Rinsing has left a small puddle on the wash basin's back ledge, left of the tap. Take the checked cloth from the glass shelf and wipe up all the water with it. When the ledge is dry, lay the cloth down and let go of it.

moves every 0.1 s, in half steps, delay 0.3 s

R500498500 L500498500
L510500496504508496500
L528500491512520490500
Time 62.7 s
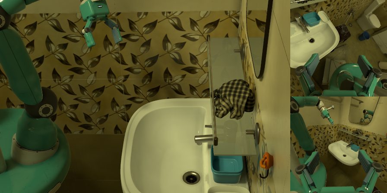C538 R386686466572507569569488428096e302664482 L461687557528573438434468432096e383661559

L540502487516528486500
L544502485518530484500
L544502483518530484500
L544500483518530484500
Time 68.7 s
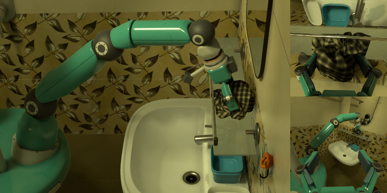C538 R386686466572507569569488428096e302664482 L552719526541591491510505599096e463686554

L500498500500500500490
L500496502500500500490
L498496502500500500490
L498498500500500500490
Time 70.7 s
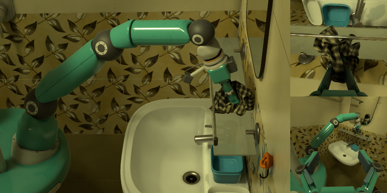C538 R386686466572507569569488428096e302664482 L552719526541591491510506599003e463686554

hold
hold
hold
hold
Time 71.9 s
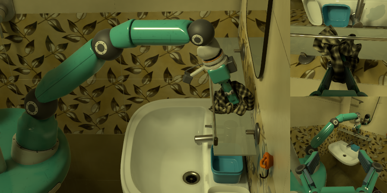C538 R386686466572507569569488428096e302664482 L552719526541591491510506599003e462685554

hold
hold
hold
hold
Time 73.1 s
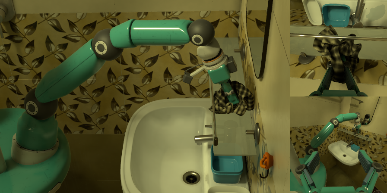C538 R386686466572507569569488428096e302664482 L552719526541591491510506599003e462685554

hold
hold
hold
hold
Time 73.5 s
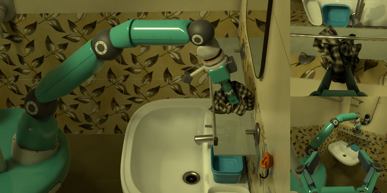C538 R386686466572507569569488428096e302664482 L552719526541591491510506599003e462685554

hold
hold
L500496502
hold
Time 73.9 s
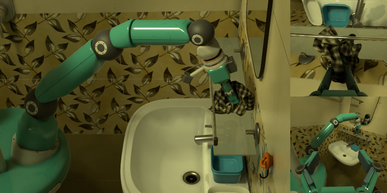C538 R386686466572507569569488428096e302664482 L552719526541591491510506599003e462685554

hold
hold
L486462508500502498500
L472426513500502496500
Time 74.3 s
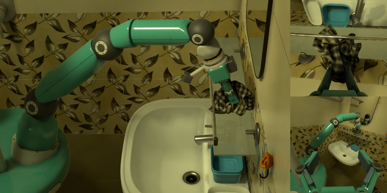C538 R386686466572507569569488428096e302664482 L552718526541591491510506599003e463685554

L460412519500502494500
L452422525500502496500
L437448539502506498500
L423472551504508500500
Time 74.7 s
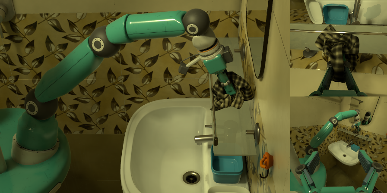C538 R386686466572507569569488429096e303664482 L547707528543590490512505599003e458681555

L413490560504508500500
L413504564504508500500
L421520569504508502500
L433534573504506502500
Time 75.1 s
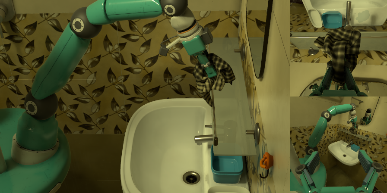C538 R386686466572507569569488429096e303664482 L531700538544589490516503599003e442669568

L451550577504500502500
L469562579502494500500
L487570576500492498500
L501576572500492498500
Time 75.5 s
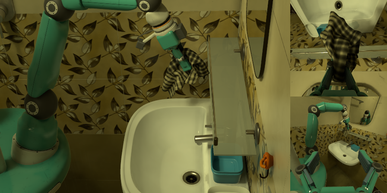C538 R386686466572507569569488429096e303664482 L517707554544589491520500598003e423664580

L513580566500494498500
L521584556500494496500
L535588539500498492500
L548588521500502490500
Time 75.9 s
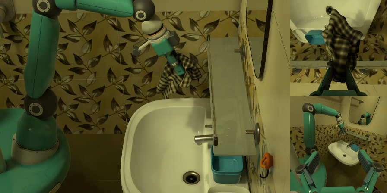C538 R386686466572507569569488429096e302664482 L517723569546588493515500599003e419663580

L558588507498504488500
L562586497498504486500
L564584495498502488500
L566582493
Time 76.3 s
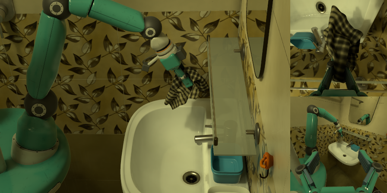C538 R386686466572507569569488428096e302664482 L526743575552585492515501599003e429666580

L564580493500500494500
L558576493500500494500
L544568493
L532560493
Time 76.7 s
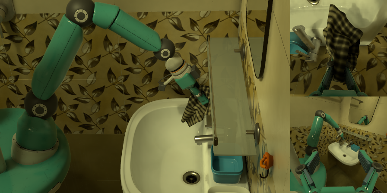C538 R386686466573507568569488428096e302664482 L540761574557582491516500599003e446674580

L526558494
L522554496
L514534498
L504510498
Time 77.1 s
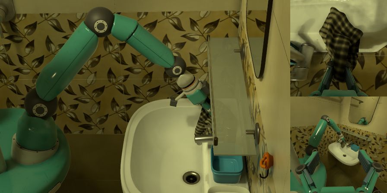C538 R386686466573507569569488428096e302664482 L547776573558581491516500599003e458683581

hold
hold
hold
L498498480500504500500
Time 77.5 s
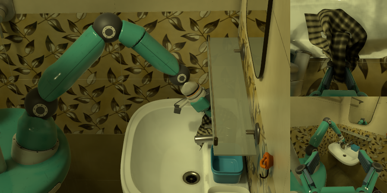C538 R386686466572507569569488428096e302664482 L549780573558581491516500599003e461686581

L495496460500508500500
L493496450500510500500
L497496452500510500500
L511498460500508500500
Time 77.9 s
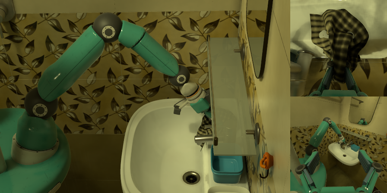C538 R386686466572507569569488428096e303664482 L549780569558581489519500598003e461686579

L526498472
L538498485500502500500
L542496501
L532498521498498500500
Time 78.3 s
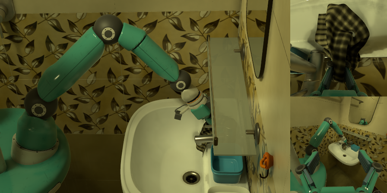C538 R386686466572507569569488428096e302664482 L551780561557581486524500597003e463687576

L519498538498494498500
L511496548500490498500
L505496548500490500500
L503498548500492500500
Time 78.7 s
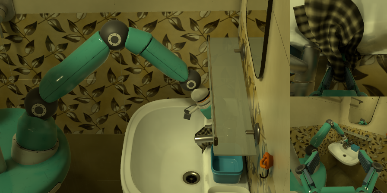C538 R386686466572507569569488428096e302664482 L558780564557581486522501597003e466691577

L503498548500492500500
L497498550502490500500
L489498546502490500500
L475498532500494500500
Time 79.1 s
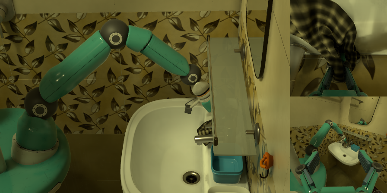C538 R386686466572507569569488428096e303664482 L559780574558581490516501599003e466692580

L462498517
L454498505500498500500
L454496495
L466498477500504500500
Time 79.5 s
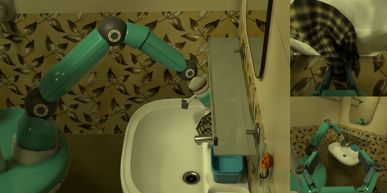C538 R386686466572507569569488429096e302664482 L554780581558581493511500599003e463689583

L481498462500508500500
L491500454500510500500
L495498452500510500500
L497498450500510500500
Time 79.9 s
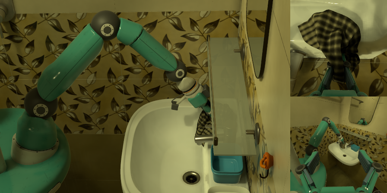C538 R386686466572507569569488429096e302664482 L547780577559581492513500599003e459685582

L497498452500510502500
L503498452500510502500
L511498456500508500500
L525498468
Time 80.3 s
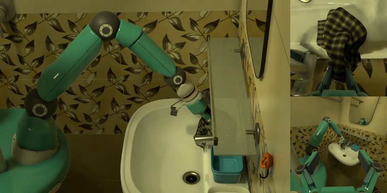C538 R386686466572507569569488428096e302664482 L546780567558581488521500598003e459684579

L540496483
L546496493
L544498497500502500500
L528498499
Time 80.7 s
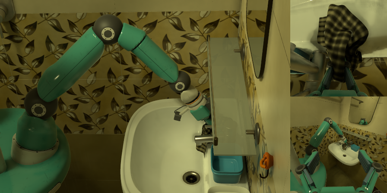C538 R386686466572507569569488428096e302664482 L551780560557581486524500597003e463687576

hold
hold
hold
hold
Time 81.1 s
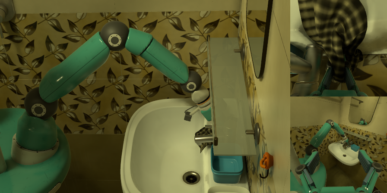C538 R386686466572507569569488428096e302664482 L557780559557581485525500597003e466691575

L502498520500496500500
L503498542500492500500
L503496552500490498500
L503498550500490498500
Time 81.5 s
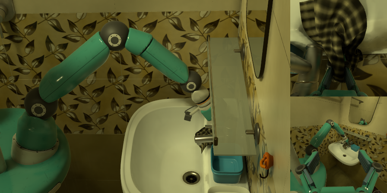C538 R386686466572507569569488428096e302664482 L557780561557581486524500597003e466691576

L501498550500490500500
L501498550500492500500
L499498550500490500500
L491498544500490500500
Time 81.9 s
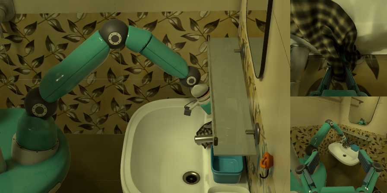C538 R386686466572507569569488428096e303664482 L558780572558581490517500599003e465691579

L474498526
L462498503
L466498481500504500500
L479498464500508500500
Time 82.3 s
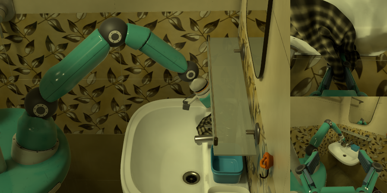C538 R386686466572507569569488428096e303664482 L556780580559581493511500599003e464690582

L489498454500510500500
L495498450500510500500
L495498450500510500500
L497498450500508500500
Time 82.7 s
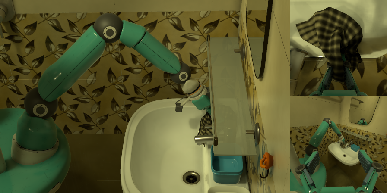C538 R386686466572507569569488428096e302664482 L550780574559580491516500599003e461687581

L507498454500508500500
L517498460500508500500
L526498484
L530496511500500500500
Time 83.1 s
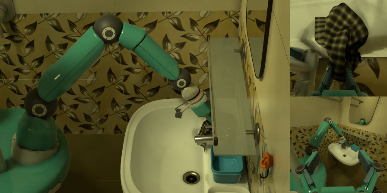C538 R386686466572507569569488428096e302664482 L550780563558580487522500597003e462687577

L521498534498494500500
L511498546498490500500
L505498550500490500500
L503498550500490500500
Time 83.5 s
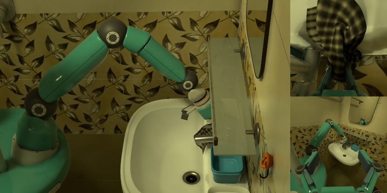C538 R386686466572507569569488428096e302664482 L556780564558581487522500597003e465690577

L503498550500490500500
L503496552500490500500
L497492554500490500500
L489484554502490500500
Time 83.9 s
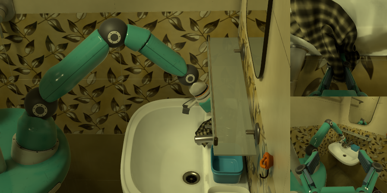C538 R386686466572507569569488428096e302664482 L557780575558581491515500599003e465691580

L475464552502490500500
L461446549500492500500
L449434549500492500500
L445432545500492500500
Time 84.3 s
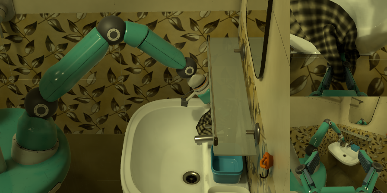C538 R387686466572507569569488428096e302664482 L555777586559581495508500600003e461688583

L441428543500492500500
L441430539500494500500
L460452523
L486482508500498502500
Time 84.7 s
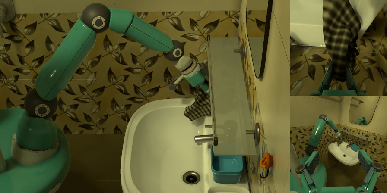C538 R386686466572507569569488429096e302664482 L543763596559580499502500600003e448677585

L500500500
hold
hold
hold
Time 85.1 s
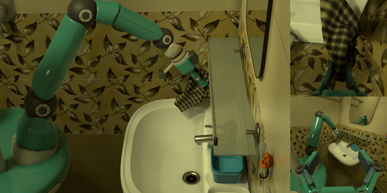C538 R386686466572507569569488428096e302664482 L538757599559581500500500600003e443674585

hold
hold
hold
hold
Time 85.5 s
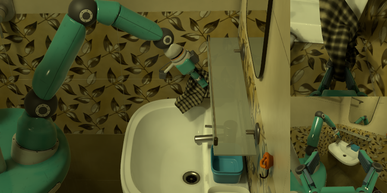C538 R386686466572507569569488428096e302664482 L538757599559581500500500600003e443674585

hold
hold
hold
hold
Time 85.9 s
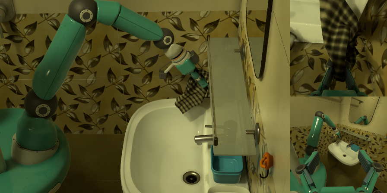C538 R386686466572507569569488428096e302664482 L538757599559581500500500600003e443674585

L530524485500502500500
L559550471500506500500
L567566467500506500500
L558564475500504500500
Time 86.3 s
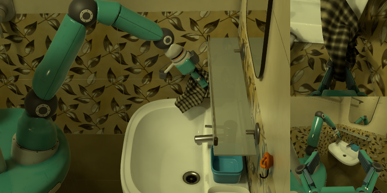C538 R386686466572507569569488428096e303664482 L540758598559581500501500600003e445675585

L546562479
L538558483500502498500
L524536490
L508510498500502500500
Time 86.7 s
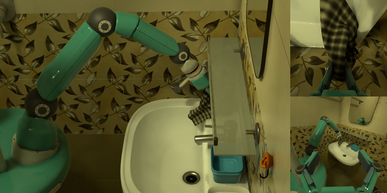C538 R386686466573507569569488428096e302664482 L553773592558581498504500600003e459686585

hold
hold
hold
L500500500500500500540
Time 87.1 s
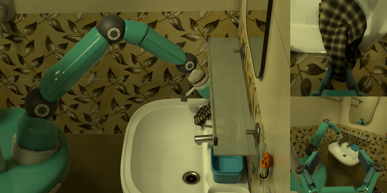C538 R386686466572507569569488428096e302664482 L556778590559581497506500600003e463690585

L500498500500500500540
L500498500500500500540
L500498500500500500540
L500498500500500500535
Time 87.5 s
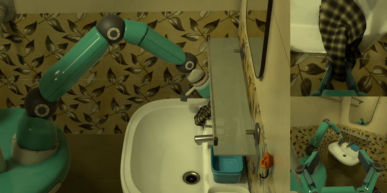C538 R386686466572507569569488428096e302664482 L556778590559581497506500600008e463690585

hold
hold
hold
L488484502500500500513
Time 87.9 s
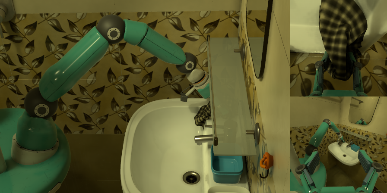C538 R386686466572507569569488428096e302664482 L556778590559581497506500600053e463690585

L466454501
L448428501500500498520
L440422501
L436426501500500502515
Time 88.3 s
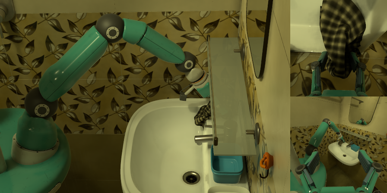C538 R387686466572507569569488428096e302664482 L553774590559581497506500600066e459687585

L432430499500500506500
L426430497500502508508
L420432497500502508500
L416434496500502510505
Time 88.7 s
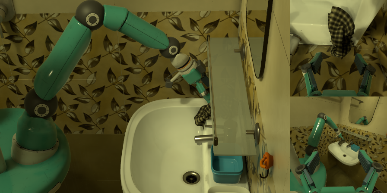C538 R386686466572507569569488429096e302664482 L539758590558581497505500600086e444674583

L416436496502502510500
L432446497502502508500
L464472497
hold
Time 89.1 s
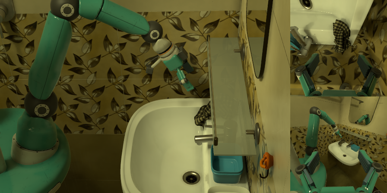C538 R386686466572507569569488429096e303664482 L522744590553584497507500600096e426665580

L502500500
hold
hold
hold
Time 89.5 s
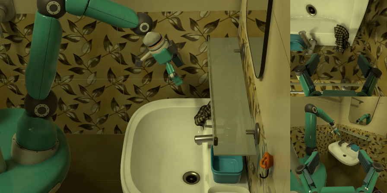C538 R387686466572507569569488428096e303664482 L517741589552586497507499600096e422663580

hold
hold
hold
hold
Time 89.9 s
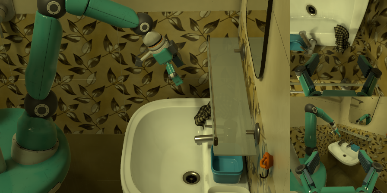C538 R386686466572507569569488428096e302664482 L517741589552586497507499600096e422663580

hold
hold
hold
hold
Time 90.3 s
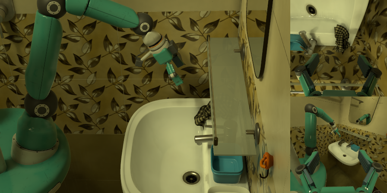C538 R386686466572507569569488428096e302664482 L517741589552586497507499600096e422663580

hold
hold
hold
hold
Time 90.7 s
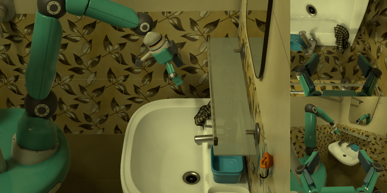C538 R386686466572507569569488428096e302664482 L517741589552586497507499600096e422663580

done
